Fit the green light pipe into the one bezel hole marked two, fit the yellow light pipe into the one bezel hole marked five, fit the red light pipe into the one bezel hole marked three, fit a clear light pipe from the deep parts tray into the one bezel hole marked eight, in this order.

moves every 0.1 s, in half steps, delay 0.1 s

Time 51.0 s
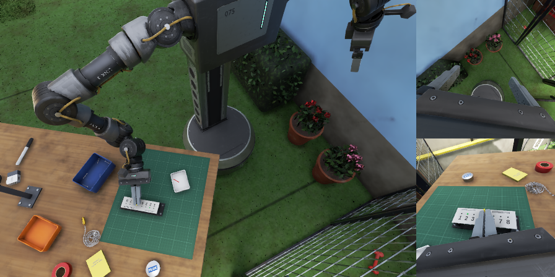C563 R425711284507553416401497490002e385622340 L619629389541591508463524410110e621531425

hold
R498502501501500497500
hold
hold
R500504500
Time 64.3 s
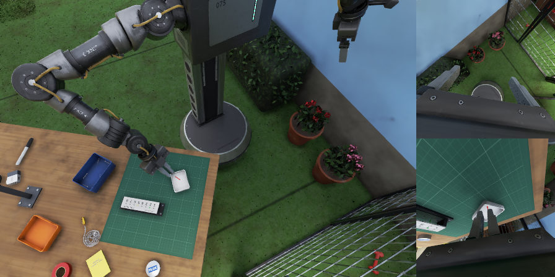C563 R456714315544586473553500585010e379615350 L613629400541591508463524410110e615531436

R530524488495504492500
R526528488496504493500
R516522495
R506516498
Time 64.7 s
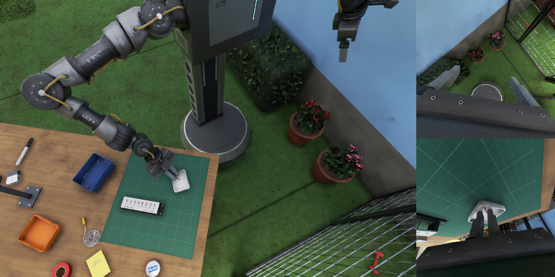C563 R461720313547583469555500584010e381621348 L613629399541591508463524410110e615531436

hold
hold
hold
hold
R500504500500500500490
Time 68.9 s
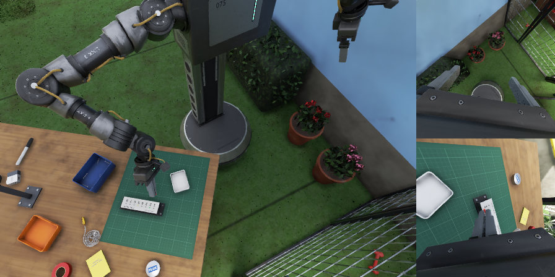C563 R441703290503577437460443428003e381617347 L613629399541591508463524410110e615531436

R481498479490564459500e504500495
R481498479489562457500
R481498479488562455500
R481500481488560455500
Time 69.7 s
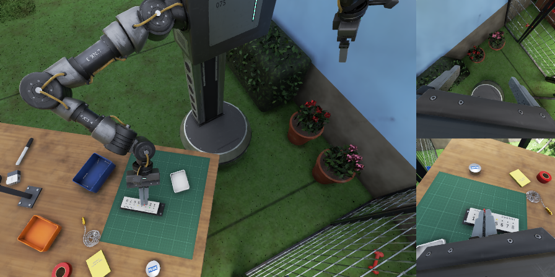C563 R434703283492568427404476488003e382619346 L613629399541591508463524410110e615531436

R498502497
hold
R500500500500500500500
hold
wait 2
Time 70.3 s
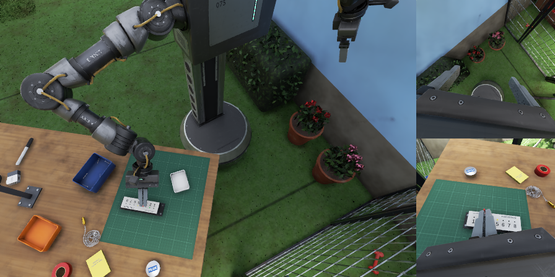C563 R434704282491568427403478491003e382619346 L613629399541591508463524410110e615531436

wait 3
R503506501492496505492
R506514501484494508500
R502518503480494510500
R498516501479494511500
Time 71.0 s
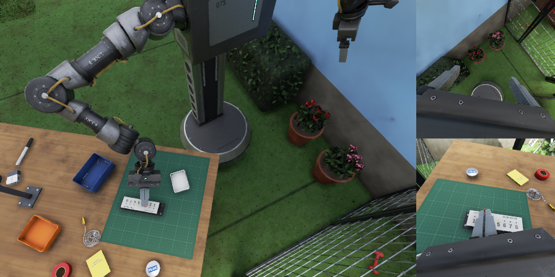C563 R435706283491560420405471489002e383623346 L613629399541591508463524410110e615531436

R496516501480494513500
R494516502478496514500
R495514503482498512500
R495514503487498509500
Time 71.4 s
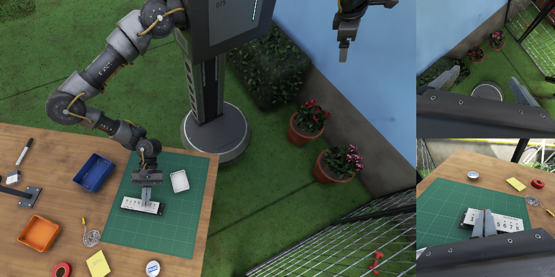C563 R434710283489548413408462491002e389636345 L613629399541591508463524410110e615531436

R497512499
R500510500
hold
R501504502500500500500
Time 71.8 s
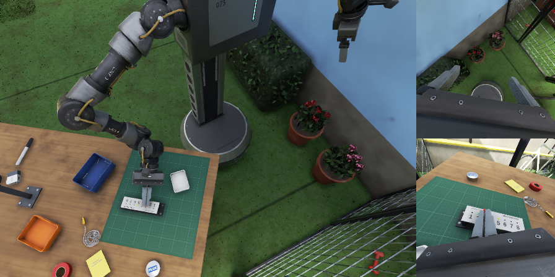C563 R434711283489546412408461491002e391639344 L613629400541591508463524410110e615531436

hold
hold
R501502502
R504502502
hold
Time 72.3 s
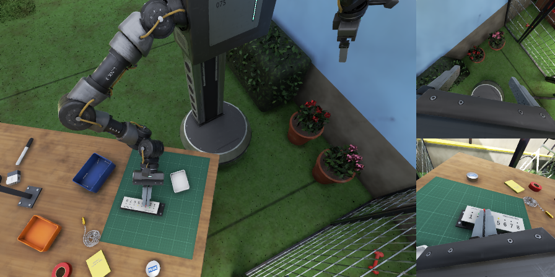C563 R434711283488546412408461492002e391640344 L613629400541591508463524410110e615531436

R506502501
R503502501499500496500
R501502502501500490500
R501502502502500482500
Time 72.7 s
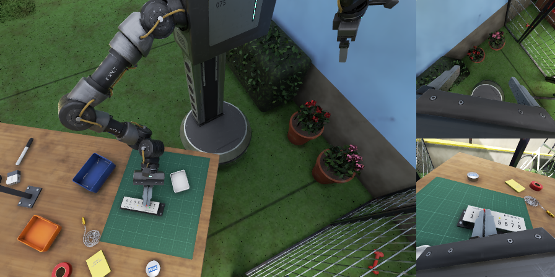C563 R434711283491547412407465492002e391639345 L613629400541591508463524410110e615531436

R498502501504500476500
R498500501504498473500
R498502501505498471500
R497502499504500473500
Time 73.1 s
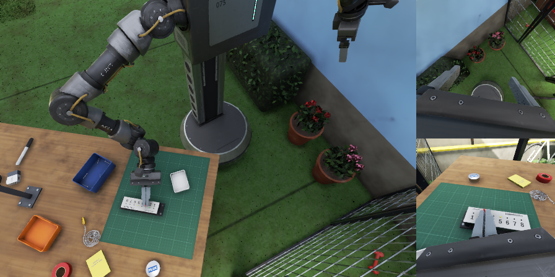C563 R434711283501549413402485490002e386633347 L613629400541591508463524410110e615531435

R496502501504500476500
R496504501503500479500
R498504501502500482500
R498502501502500489500
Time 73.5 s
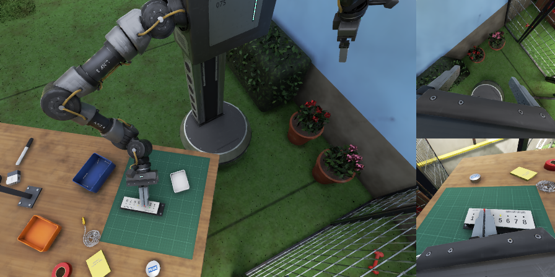C563 R433711283507550414400498490002e384630348 L613629400541591508463524410110e615531436

hold
hold
hold
hold
hold
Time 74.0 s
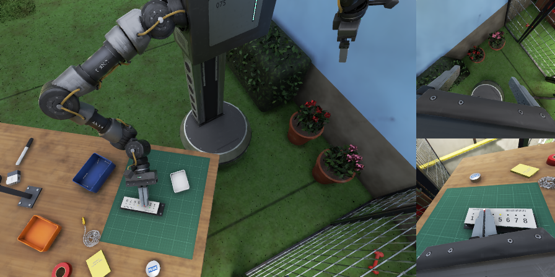C563 R433712283508551414400500490002e383629348 L613629399541591508463524410110e615531436

R500498500499500498511
hold
hold
hold
hold
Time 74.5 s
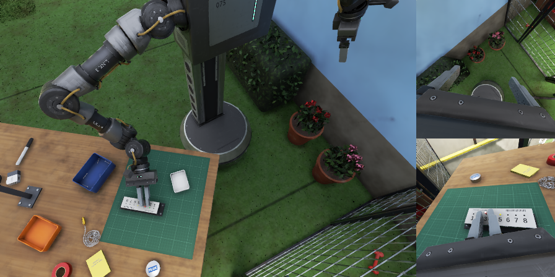C563 R433712283509550414400501490013e383629348 L613629399541591508463524410110e615531436

R498494497
R493488493
R489490490
R486498490
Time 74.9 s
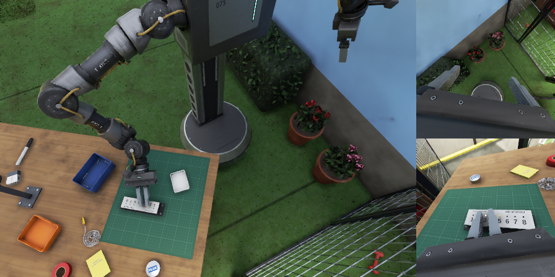C563 R432710282509550414400500490013e382627349 L613629399541591508463524410110e615531436

R490506492
R495508496
R501510502
R501510502
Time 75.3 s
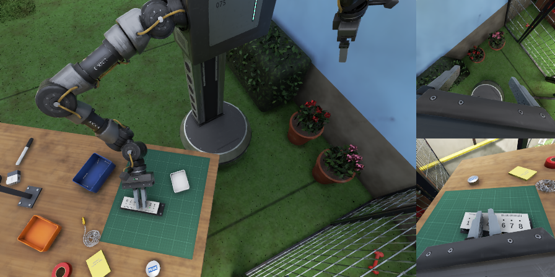C563 R430711281509550414400500490013e383628349 L613629399541591508463524410110e615531436

hold
R501508502501500502500
R500508500
hold
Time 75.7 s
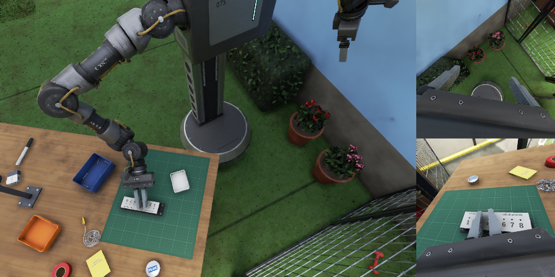C563 R431711281508549413400500491013e383629348 L613629400541591508463524410110e615531436

hold
R499500503
R499492503
R495484503505496504500
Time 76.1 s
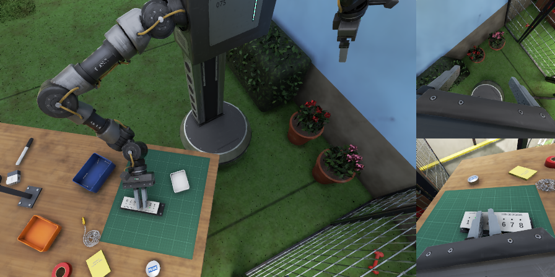C563 R431711281508550414400500490013e382628349 L613629399541591508463524410110e615531436

R488480508508492509500
R473478517515484516500
R460478526525474524500
R441482538535462532500
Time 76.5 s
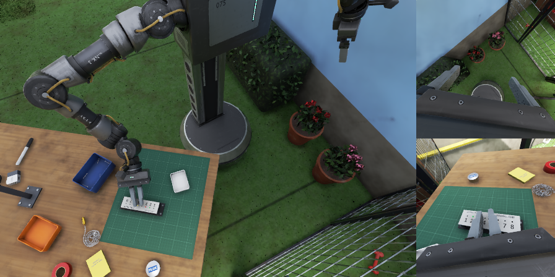C563 R424706285512563423404489475013e377616353 L613629399541591508463524410110e615531436

R429490549542452535500
R421496554545444533500
R418500553546438530500
R418506553544434524500
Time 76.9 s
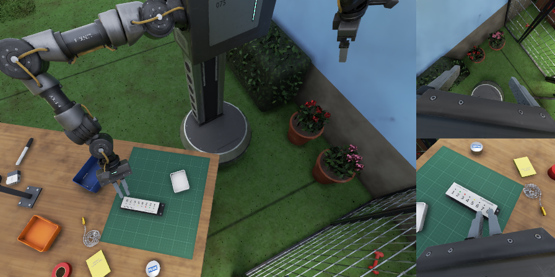C563 R408706296521586453427482435013e371599362 L613629400541591508463524410110e615531436

R421512551541434516500
R431516545534440509500
R445520536528450506500
R463520524520464501500
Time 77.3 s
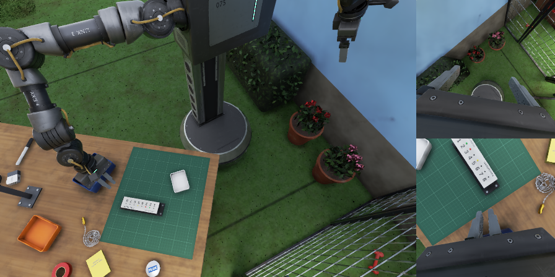C563 R396709304527594481456495410013e372597362 L613629399541591508463524410110e615531436

R479518516512478500500
R491510508504490499500
hold
hold
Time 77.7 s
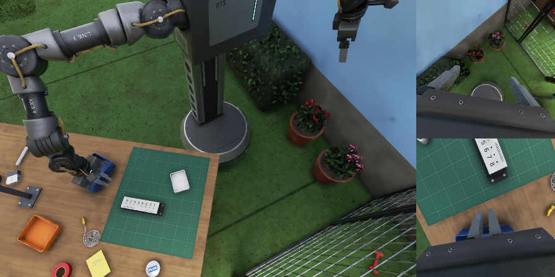C563 R393711306529595489465500406013e373600360 L613629400541591508463524410110e615531436

hold
hold
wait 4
R498488501500498500500
R498478501498494501500
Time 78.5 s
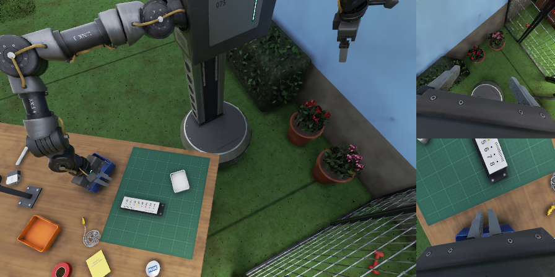C563 R393710306529595489466500406013e373599360 L613629399541591508463524410110e615531436

R495470503492486505500
R491470508485474507500
R485476514478460510500
R483486518473448513500
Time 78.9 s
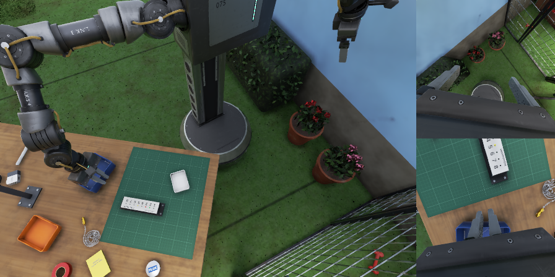C563 R391704308526595484488486402013e371593364 L613629399541591508463524410110e615531436

R481494519468440516500e493470526
R480498520467436519500e494478523
R480502520466436522500
R480504520469436525500
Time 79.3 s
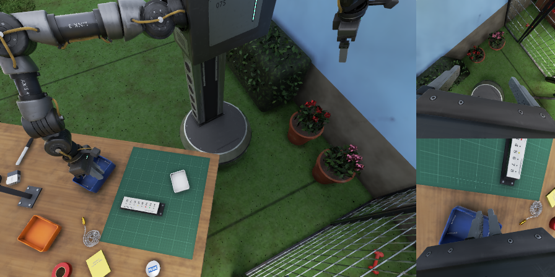C563 R387704312523594474530468410013e370588368 L613629399541591508463524410110e615531436

R478504521468436528500
R478504521468438528500
R480504520471438528500
R480506520471438533500
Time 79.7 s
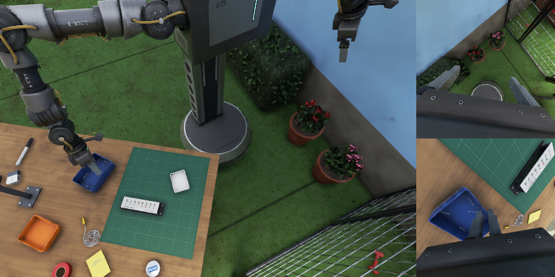C563 R383705316519591463572462442013e370585370 L613629399541591508463524410110e615531436

R480510520472440535500
R480512520472440535500
R479518519473440536500
R479524519475442538500
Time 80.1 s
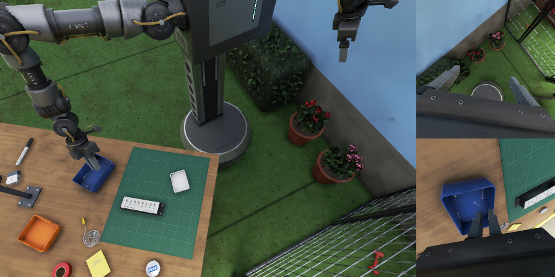C563 R378708321514586451598480492013e370586369 L613629400541591508463524410110e615531436

R483528514477452534500
R488532510482462528500
R492528505489474519500
R496520501493484512500
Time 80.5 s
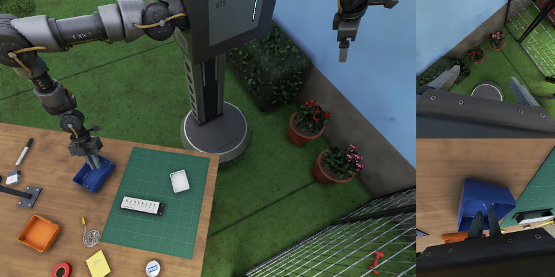C563 R375714323512583446599497517013e370594365 L613629399541591508463524410110e615531436

hold
R501502502499498503500
hold
R500500500
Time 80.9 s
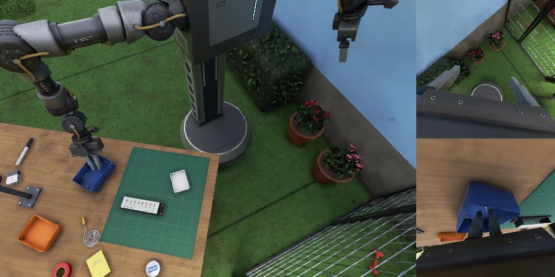C563 R375715323511583445598500520013e370595365 L613629400541591508463524410110e615531436

hold
hold
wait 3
R503506486
R505514475
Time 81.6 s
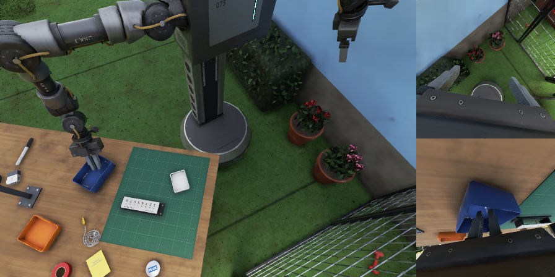C563 R375715322511583445598500520013e371596364 L613629400541591508463524410110e615531436

R507520467
R505520468
R504516481
R503510493
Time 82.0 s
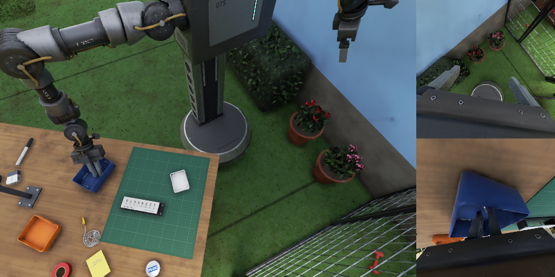C563 R376720315511583445598500520013e371600363 L613629399541591508463524410110e615531436

R500506500
hold
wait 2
R500502500
hold
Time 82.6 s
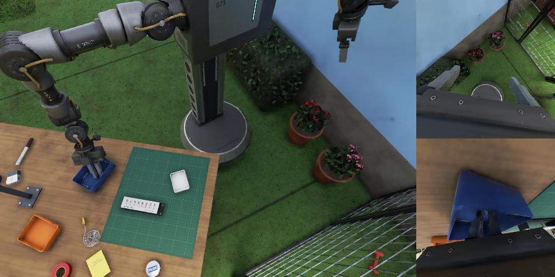C563 R376720315511583445598500520013e371601362 L613629399541591508463524410110e615531436

R501502502
hold
R501502502499500498500
hold
R500502500
